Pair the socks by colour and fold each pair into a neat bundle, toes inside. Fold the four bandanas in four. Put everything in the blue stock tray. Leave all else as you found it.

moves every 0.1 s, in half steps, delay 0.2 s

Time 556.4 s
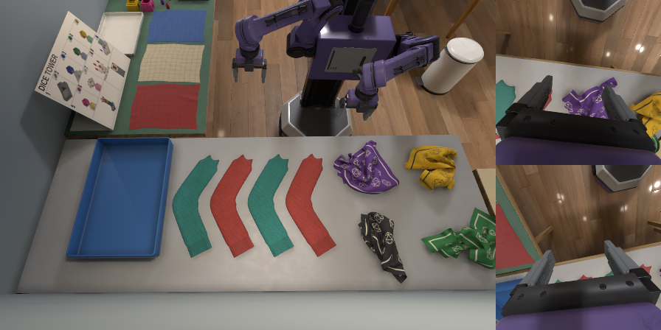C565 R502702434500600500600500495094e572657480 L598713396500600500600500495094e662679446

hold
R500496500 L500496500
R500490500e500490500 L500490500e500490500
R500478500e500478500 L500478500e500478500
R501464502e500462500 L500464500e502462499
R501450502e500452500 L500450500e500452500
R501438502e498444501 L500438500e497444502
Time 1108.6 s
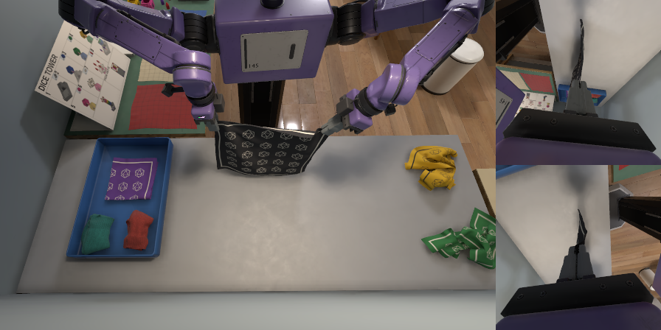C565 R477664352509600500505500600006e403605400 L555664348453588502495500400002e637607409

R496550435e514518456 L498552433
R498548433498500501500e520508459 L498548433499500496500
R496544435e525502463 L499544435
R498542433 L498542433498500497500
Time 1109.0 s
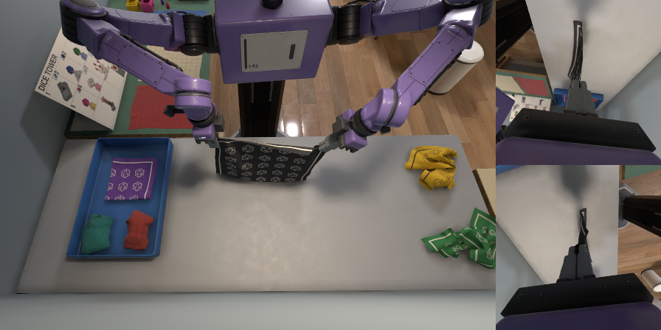C565 R476673342509600500505499600006e404609392 L554673338455589503495501400002e632608400

R497540432 L498540433498500497500
R495538430 L497540432499500496500
R495538430 L495538430499498496500
R497538429 L495540430499498496500
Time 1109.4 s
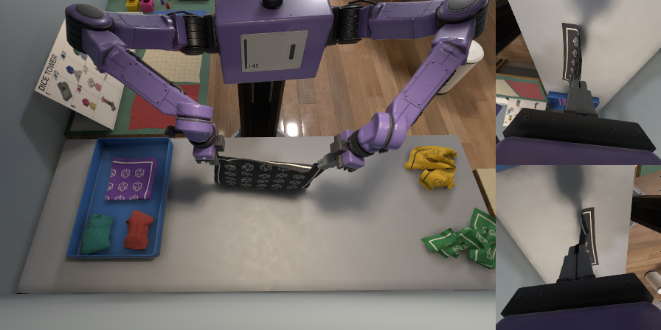C565 R476680331508600500505499600006e409609385 L554680327457590503495500400002e626610391

R498540431 L497540432
R498540431 L498540433498500497500
R497540432e526524460 L499542432497500495500
R497542432497500499500e524528461 L497542432
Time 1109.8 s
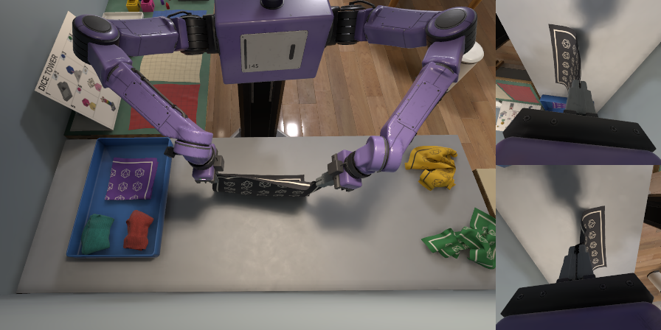C565 R475687320509600500505499600006e414612379 L553687316459591503495501400002e619614383

R497542432494502499500 L497544432495498493500
R497542432 L497542432494498495500
R497542432493500500500 L498544433494498495500
R497542432491500501500 L498544433492498496500
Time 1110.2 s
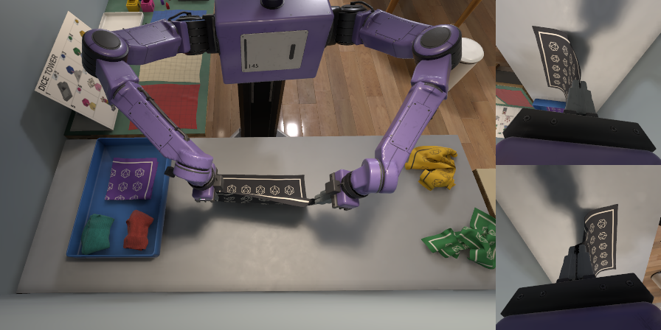C565 R475694309509600499505501600006e418616372 L553694305461592501495499400002e612619376

R497542432490500500500 L498544433492498496500
R499542435490500500500 L497542436489498495500
R497538439490500500500 L498540441
R497532451 L497534451492498496500
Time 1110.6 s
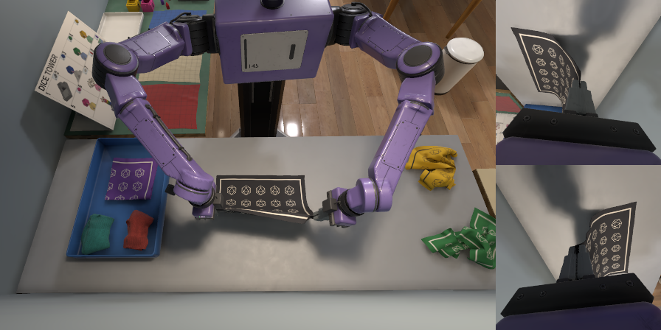C565 R474701298509600495505504600006e423621367 L552701294463593498496496400002e604626370

R499524460493500500500 L500526461493498497500
R500514476
L502506489
R501500497
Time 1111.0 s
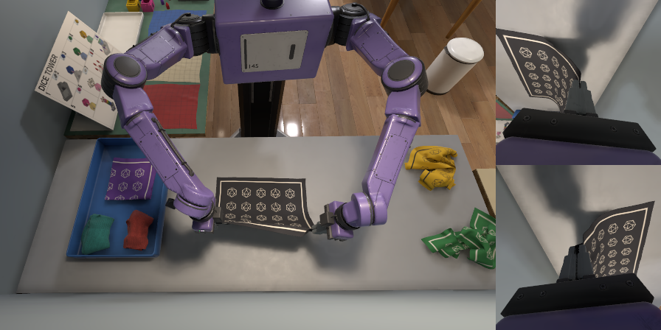C565 R474706291509599492505508600006e427624363 L552706287465594494496492400002e599632367

hold
hold
hold
hold
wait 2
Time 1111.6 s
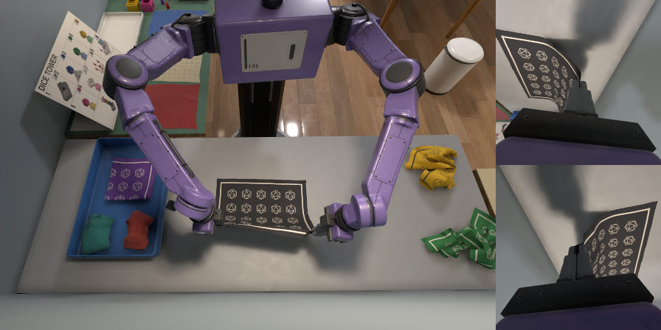C565 R474706291508599491505509600006e427624363 L552706287465594493496492400002e598632367

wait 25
R500500510e489502505 L500500510
R499500520 L499500523499502498500
R499502537499498498500 L500500542496506498500
R497502548 L498502557496508498500
R497504558496496498500 L498504567496510498500
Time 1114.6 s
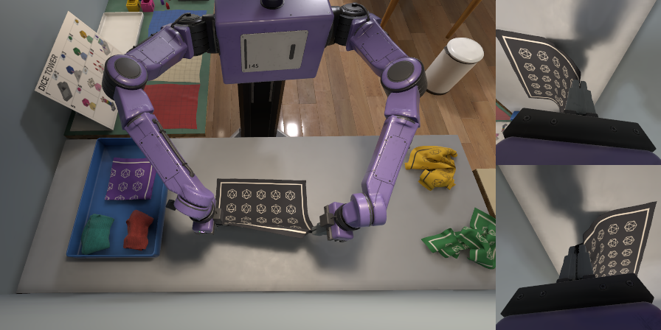C565 R474706292509599491505509599006e425624364 L552706288466594493496491400002e601630368

R499506562494496499500 L499508572496512498500
R499510562494494499500 L499510572496514498500e541468528
R499512562494494499500 L500512570494514499500e538470527
R498514560492494498500e458500531 L501514568494516499500
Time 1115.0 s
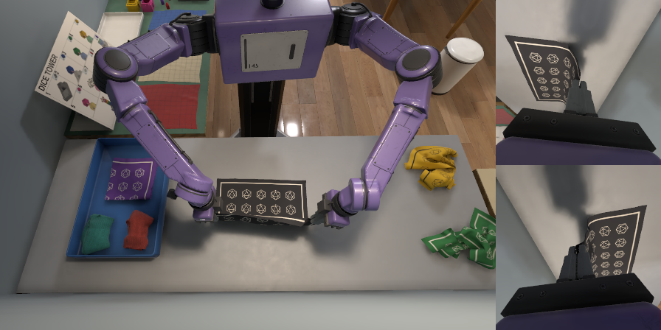C565 R473707301510599488503511599006e419621369 L552707299466594492490489401002e609625372

R499518559490494500500 L501518565493516500500
R500524556487494499500 L502524562487516499500
R500532556486492500500 L502532559483516500500
R502540555481492501500 L503538557477518502500
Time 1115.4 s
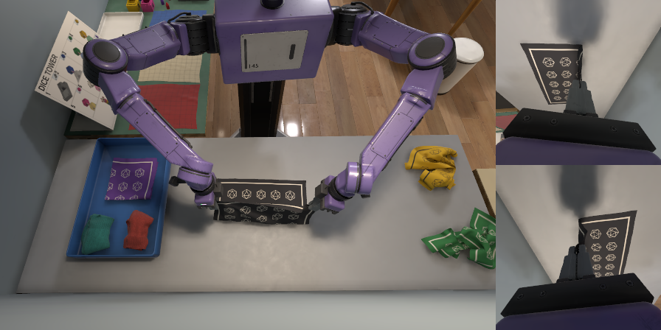C565 R473709311510598484500516599006e412621374 L552710310466594492482485403002e615621376

R502546555478492500500 L503544557475518503500
R500550553476492500500e472522519 L502548555472518502500
R502550552476492500500e473528517 L502552552471518501500
R503552549476490500500 L501552550470518499500
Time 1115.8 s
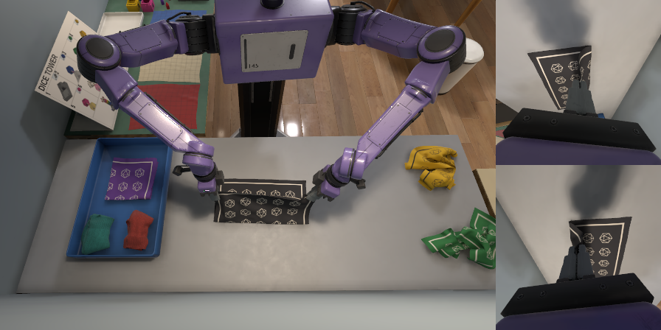C565 R473716320511596474495526596006e408622378 L552716319465592483473473408002e620620380

R501552548477490502500 L500552549472518498500
R501548540480490502500 L499548547478518496500e493498497
R501542536481492501500 L500542542481514496500e527536503
R500540532482492503500 L501540536481514496500e557566512
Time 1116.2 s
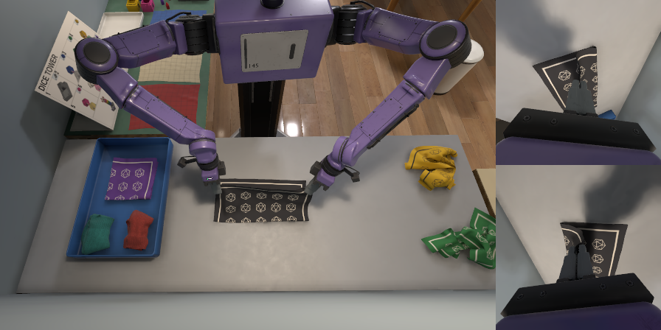C565 R474724328512592462490539592006e404628380 L552725327463588472464458417002e617616380

R503544532482490503500 L503544532478514496500e562580516
R502550535481490504500 L501550533475516495500e555588516
R500554534480488502500 L498552533475516493500e553594520
R498550533481490501500 L499550530475514493500
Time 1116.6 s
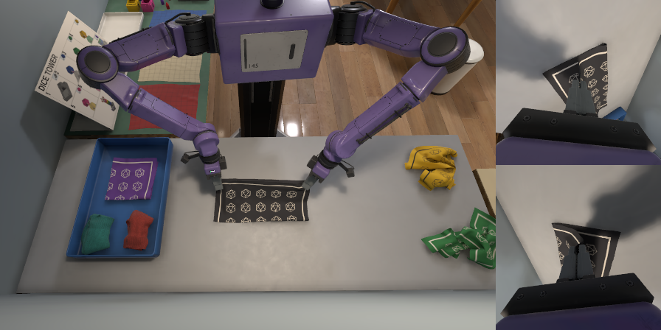C565 R474732333513588454485547587006e402635380 L552732334462586466456451425002e626627382

R498542526484490501500 L500542524478512493500
R501532519488494501500 L501532519485510496500
L501518512491506497500
R501510504496498501500
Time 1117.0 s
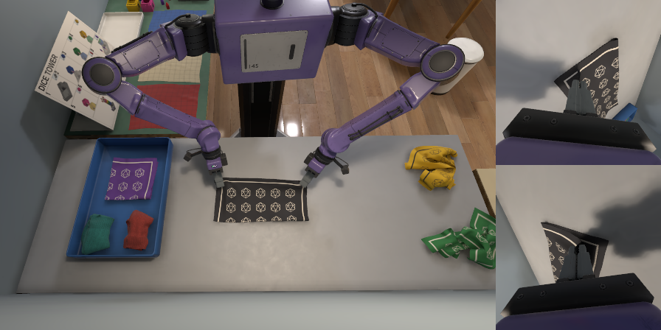C565 R474739338515583446480556581006e401642381 L552740338463583458448444435002e632640385

R498502501
hold
hold
L500500500
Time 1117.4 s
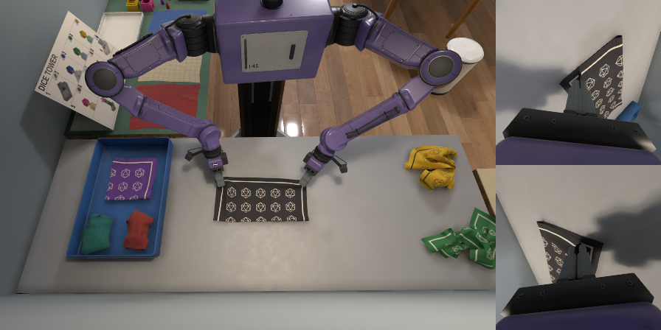C565 R474741339515582444479558579006e401643381 L552741339463582457447443438002e633642385

hold
R500500500500500500510 L500500500500500500510
L499500498500500500507
L499500498500500500508e505506504
R500498500 L501498497
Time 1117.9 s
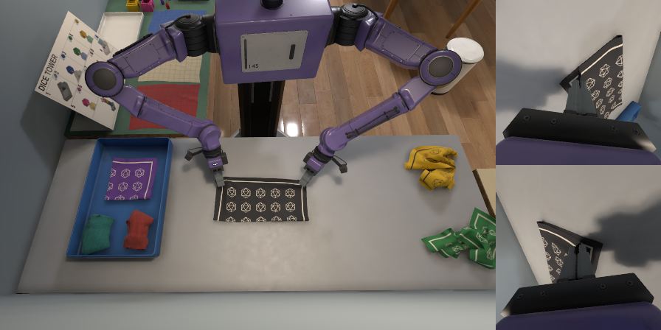C565 R474741339515582444479558579016e401643381 L552741339463582457447443438011e633642385

R502498499500500500506 L501498497500500500507
L499498496
L499498496
R499500498
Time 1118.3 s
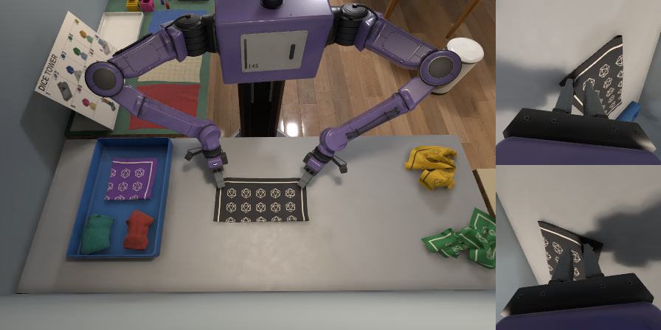C565 R474741339515582444479558579022e401643380 L552741339463582457446443438022e633642386

hold
hold
hold
R498486511500500500503 L506486505500500500503
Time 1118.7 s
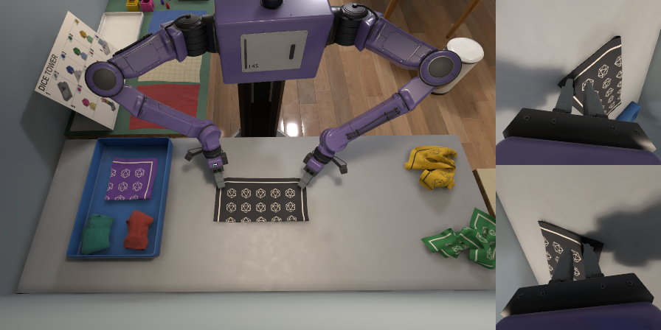C565 R474741339515582444479558579022e401643380 L552741338463582457446443438022e633642386

R495472521500500500507 L512472514500500500507
R491454533 L522456524
R491446536500500500505 L523448530500500500505
R492448527501498502500 L518448526500502500500
R496458512505496504505 L509456520501504497505
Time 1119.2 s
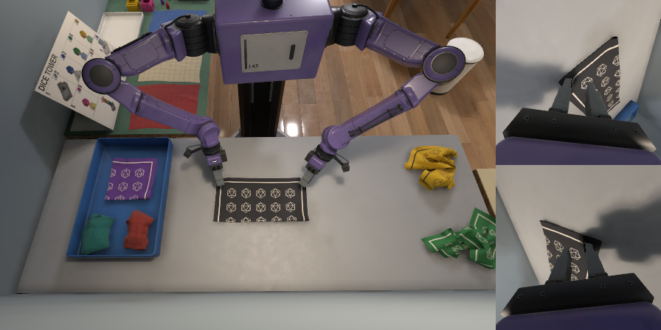C565 R473736342515582444479558579034e397641386 L554737341463582457446443438035e636638390

R500468493510492508500 L496466512502508492500
R502474479514488510505 L490474510504510485505
R506476469519482514500 L481476508505516479500
R507478464524478517505 L480478509507518475505
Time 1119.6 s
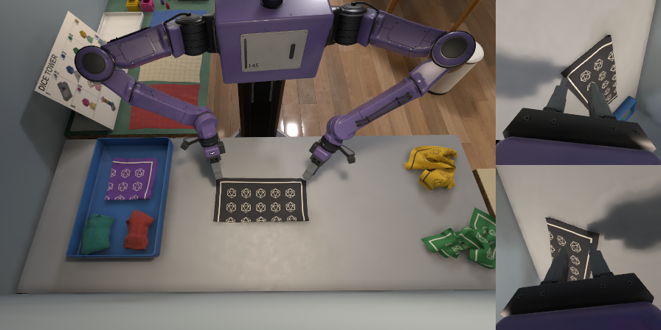C565 R472729344515584447475555580044e396637389 L556729344463583458444444439045e637631392

R508478458529472517500 L476480507508524473500
R509480453531470517505e559428452 L473482507508526470505
R511482449531466517500e566438452 L470486506508528470500
R512486448531466517505e565454450 L467488506509528472504e399432463
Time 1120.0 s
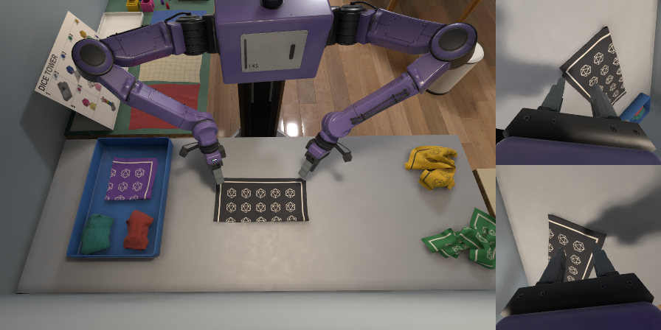C565 R473726338513591461460541582054e403626382 L552726345471589464430455444055e626620385

R516490450530464516500 L465492505511528473500
R517492451530466511504 L465492502510526476505
R521494456527466511500 L465496502510524479500
R524496457525468507506 L466496500509522482506
